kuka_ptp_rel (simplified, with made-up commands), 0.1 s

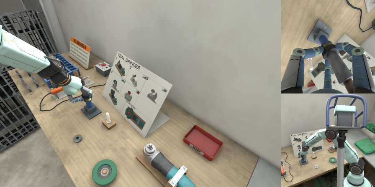R joints -40 32 97 -42 28 66, 486 349 130, 42 6 -91, 90 11 42, 41, tips 0 -21 142, 30 13 146, -28 14 145. Torso joints 249. Base. Camera 277 -270 664, 54 53 -66, 71 -70 1

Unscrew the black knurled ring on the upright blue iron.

PTP_REL {A1 1.44, A2 -0.67, A3 1.03, A4 6.86, A5 -2.83, A6 -13.58}
GRIP(26.1)
